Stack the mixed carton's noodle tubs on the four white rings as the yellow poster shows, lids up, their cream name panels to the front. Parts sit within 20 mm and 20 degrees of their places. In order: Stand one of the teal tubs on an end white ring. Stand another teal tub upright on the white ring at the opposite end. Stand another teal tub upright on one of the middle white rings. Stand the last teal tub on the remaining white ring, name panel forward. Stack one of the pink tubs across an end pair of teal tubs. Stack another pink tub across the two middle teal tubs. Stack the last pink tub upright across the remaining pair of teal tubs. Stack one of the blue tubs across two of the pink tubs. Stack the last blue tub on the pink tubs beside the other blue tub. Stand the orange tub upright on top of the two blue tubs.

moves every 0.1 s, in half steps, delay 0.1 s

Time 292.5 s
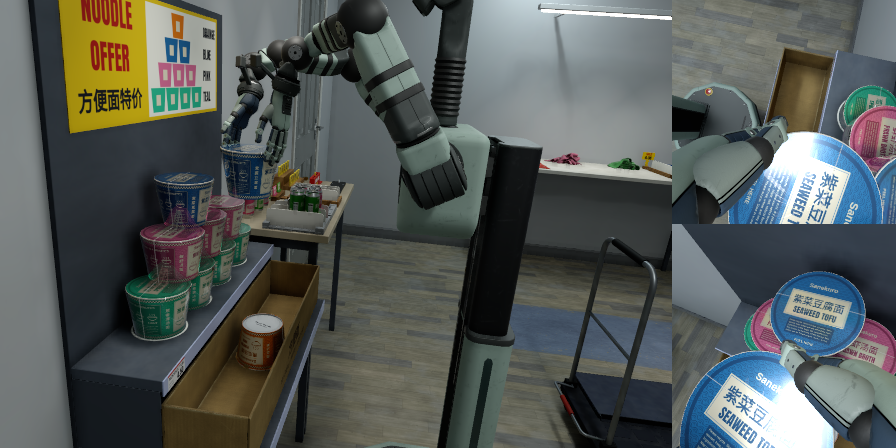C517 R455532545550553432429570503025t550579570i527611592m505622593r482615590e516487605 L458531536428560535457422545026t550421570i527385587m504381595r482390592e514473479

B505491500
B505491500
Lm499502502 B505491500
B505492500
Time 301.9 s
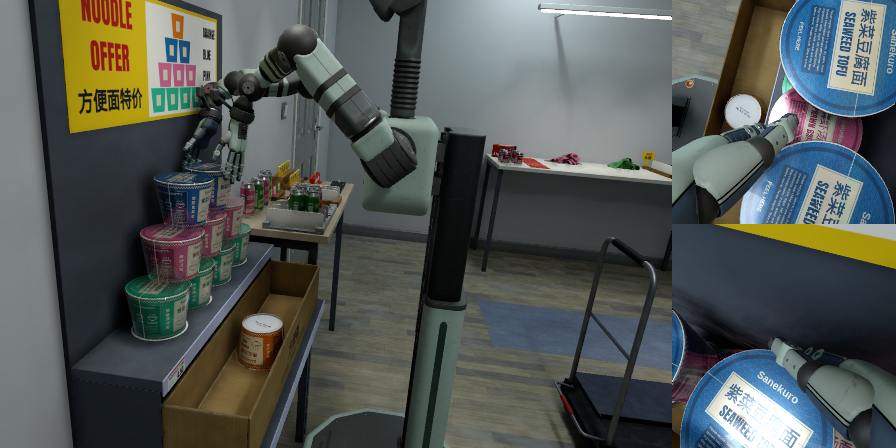C517 R420553588551553433429571502036t558574573i528618584m505628587r482618586e485502635 L426551577427559536458421544036t557426573i528382584m505373588r481380584e484483522

R505498497
hold
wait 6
Rr500503497
hold
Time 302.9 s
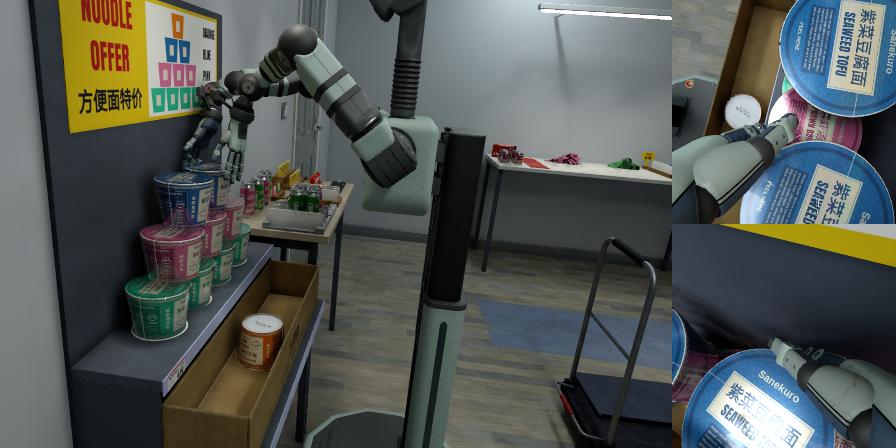C517 R420553588551553433429570502036t558574573i528618584m505628587r481618586e485502635 L426551577427559536458421544036t557426573i528382584m505373588r481380584e484483522

hold
Rr500500499
hold
Rr500499501
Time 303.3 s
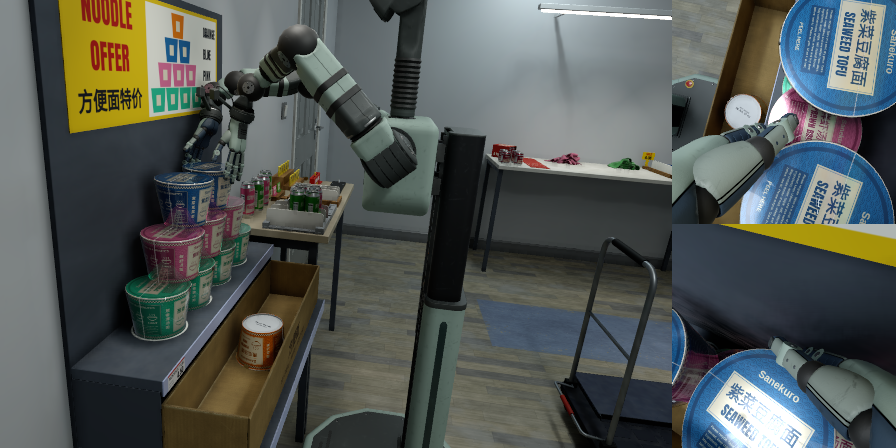C517 R420553588551553433429570502036t558574573i528618584m505628587r481620584e485502635 L426551577427559536458421544036t557426573i528382584m505373588r481380584e484483522

hold
R505494497 L502492499
R504476495 L503474497
R507456496499500498500 L505454497498502499500
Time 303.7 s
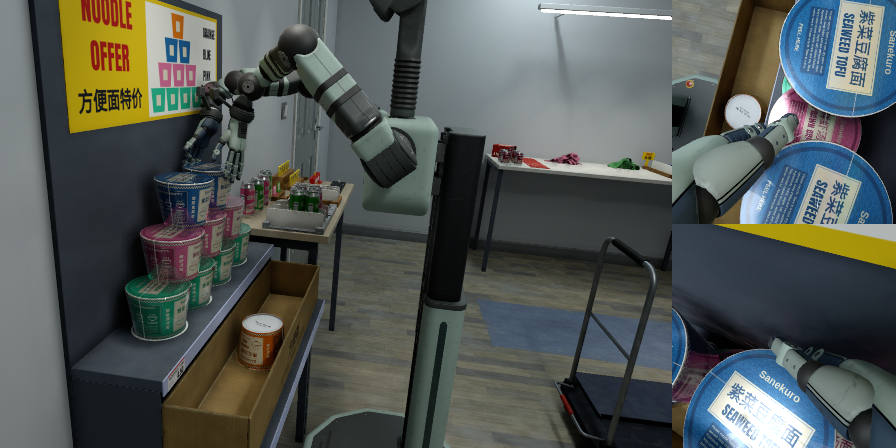C517 R420552588551553433429571502036t558574573i528618584m505628587r481620584e486502635 L426550577427559536458421544036t557426573i528382584m505373588r481380584e484483522

R514436502501504496500 L510436501501504498500
R523430513502510494500 L518430510505508497500
R538442526503520490500 L529442521508516494500
R549462538504528487500 L535462530511522493500
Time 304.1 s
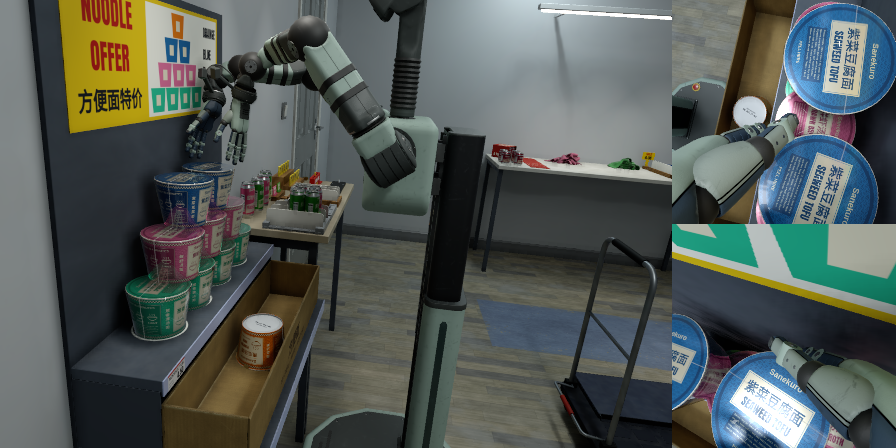C517 R422541589550552431431572505036t558574573i528618584m505628587r481620584e489496634 L428539578429559539458421545036t557426573i528382584m505373588r481380584e489478522

R553478546507530483500 L537478536511526491500
R553486546507530483500 L539488537511526491500
R554490544505532483500 L538492535512526489500
R549492538505530485500 L534492531511524491500
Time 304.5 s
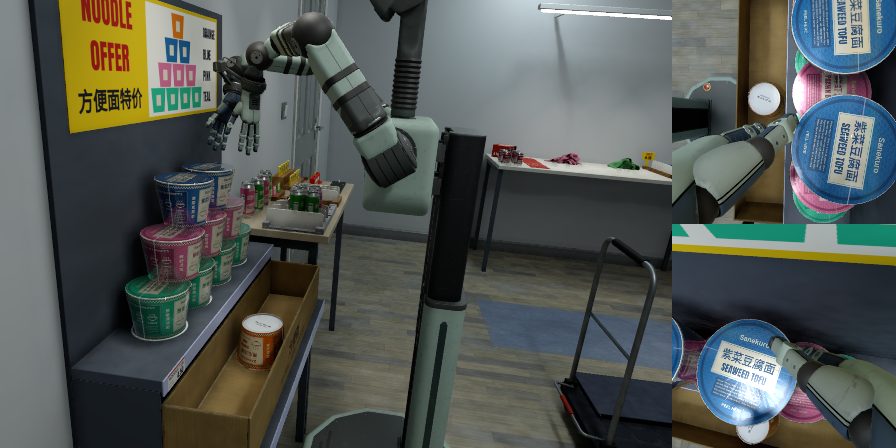C517 R432535598540550423442579521036t558574573i528618584m505628587r481620584e499488645 L436533586442560555461420546036t557426573i528382584m505373588r481380584e491477520

R539492529505522489500 L526494525508518494500
R526494516504512495500 L519496514506510495500
hold
R502500499
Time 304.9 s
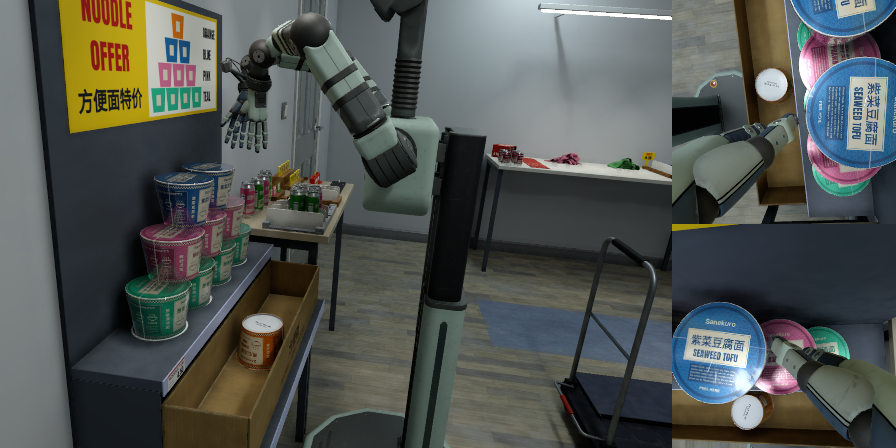C517 R440534605530549418454582533036t558574573i528618584m505628587r481620584e506486652 L442532593453559565463419546036t557426573i528382584m505373588r481380584e490477518

hold
hold
R505498497500500500500
hold
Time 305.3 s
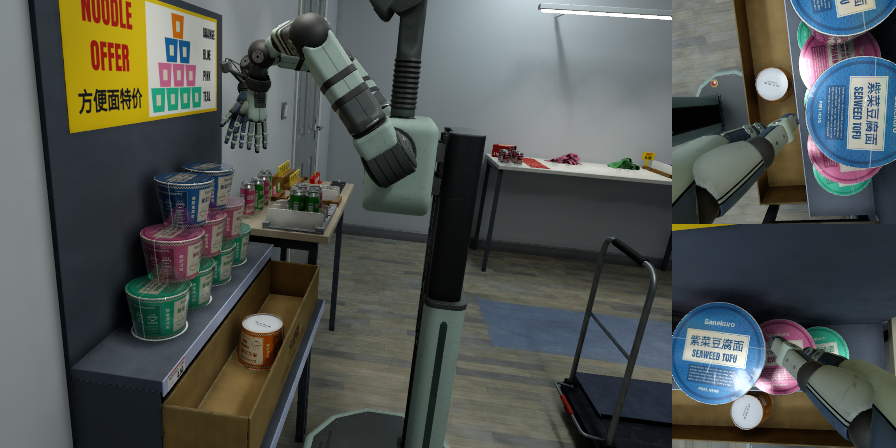C517 R440534604531549419454582533036t558574573i528618584m505628587r481620584e506486653 L441532592453559566463420546036t557426573i528382584m505373588r481380584e490477518

L506500495
hold
hold
hold
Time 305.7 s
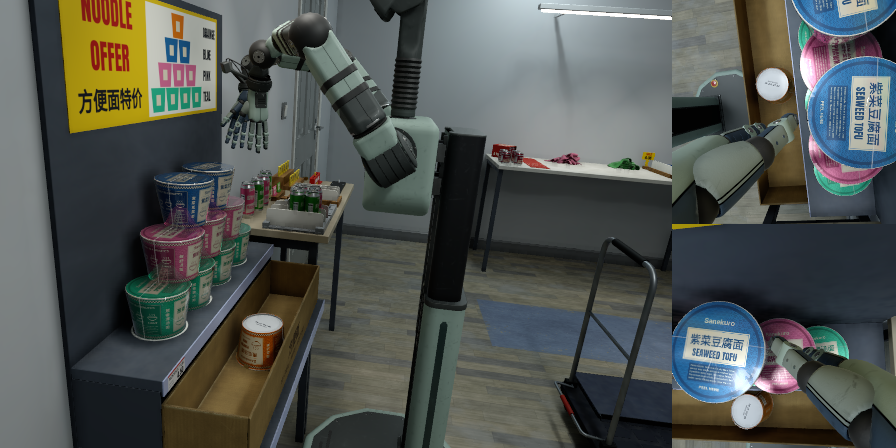C517 R440534604530549419454582533036t558574573i528618584m505628587r481620584e506486653 L442532592453559566463419546036t557426573i528382584m505373588r481380584e490477517

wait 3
B500501500
B498508500
B496520500
B494534500
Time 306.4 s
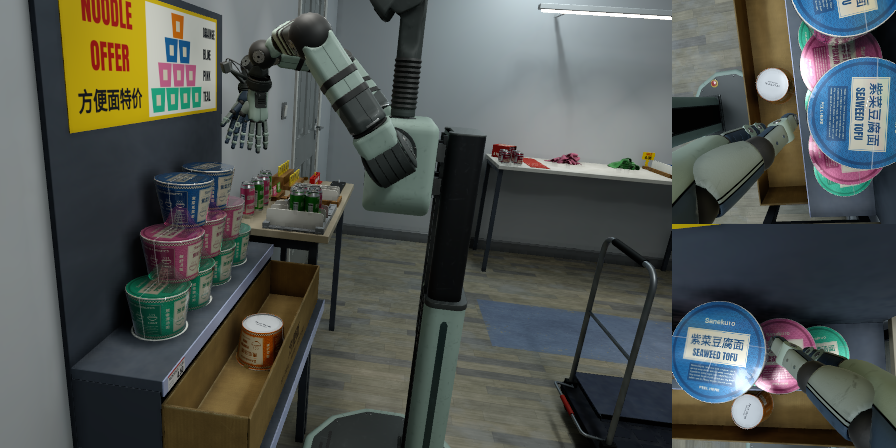C517 R440534604531549418454583532036t558574573i528618584m505628587r481620584e506486652 L442532592453559565463420546036t557426573i528382584m505373588r481380584e490477516

B492545500
B490553500
B489559500
B488561500
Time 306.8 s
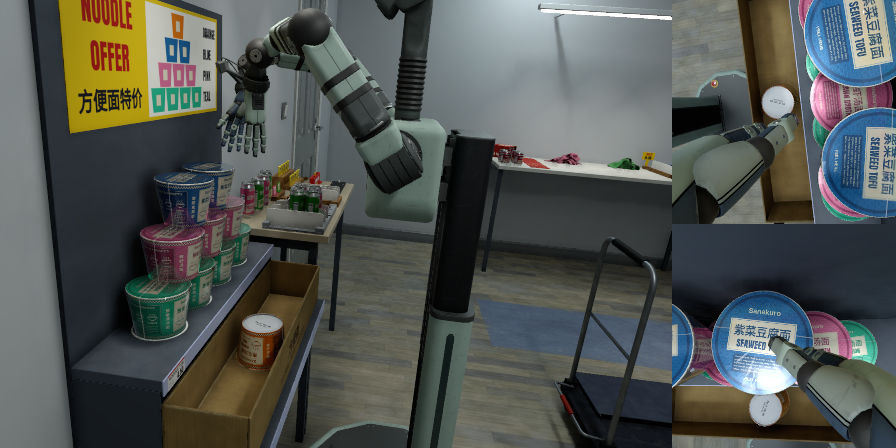C517 R441534589531549419454582533036t558574573i528618584m505628587r481620584e507485633 L443532576453559565463420546036t557426573i528382584m505373588r481380584e491477497

B488561500
L503500503 B489558500
B491552500
B492544500
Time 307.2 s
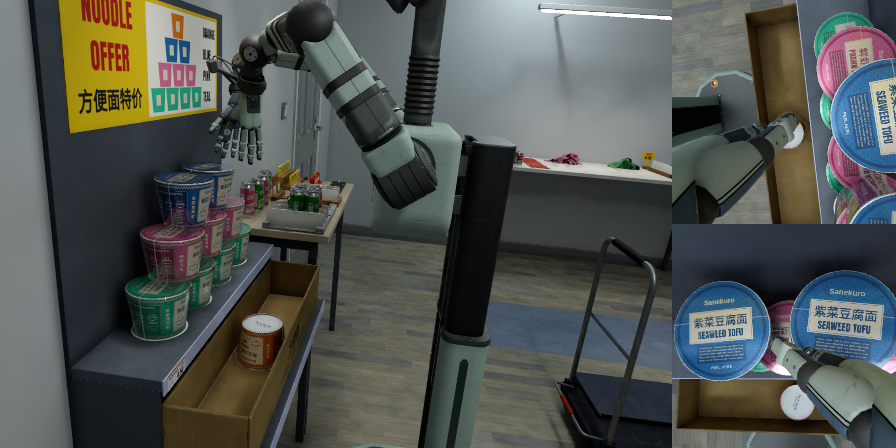C517 R443534561531549419454582533036t558574573i528618584m505628587r481620584e509486607 L444532549453559566463419546036t557426573i528382584m505373588r481380584e492477472

B493534501
B495523500
hold
hold
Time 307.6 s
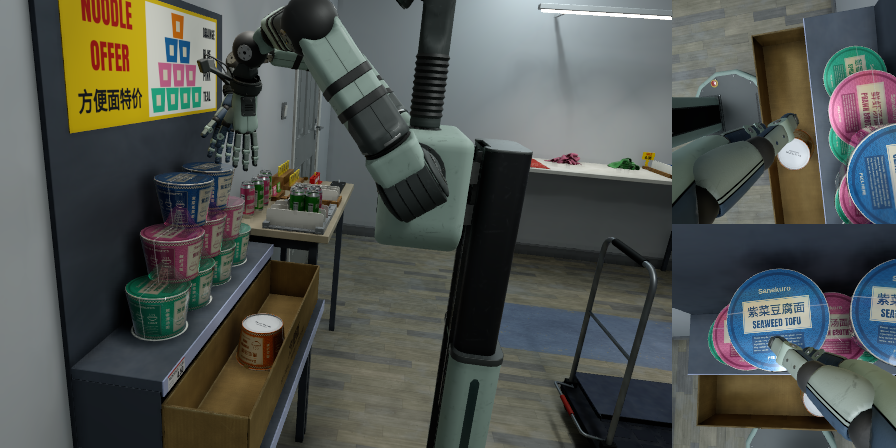C517 R444534541531550419454582533036t558574573i528618584m505628587r481620584e510486591 L445532528453559566463419546036t557426573i528382584m505373588r481380584e493477456

hold
hold
hold
hold
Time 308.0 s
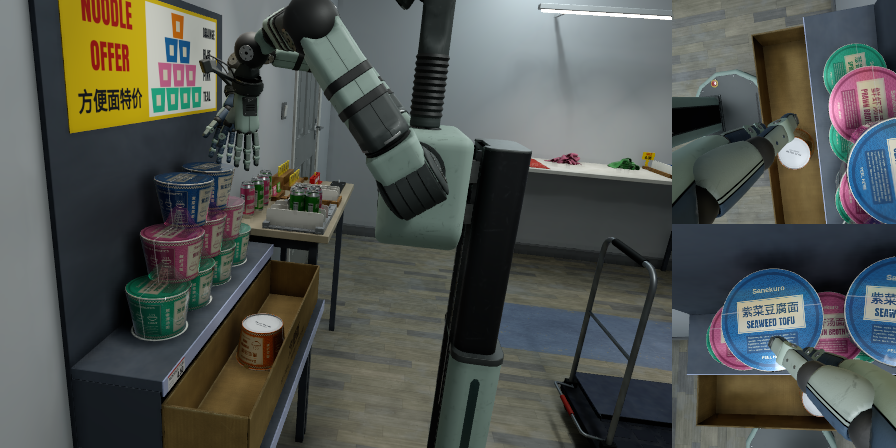C517 R444534544530549418454583532036t558574573i528618584m505628587r481620584e510486591 L445532532453560565463420547036t557426573i528382584m505373588r481380584e493477456

hold
hold
hold
hold
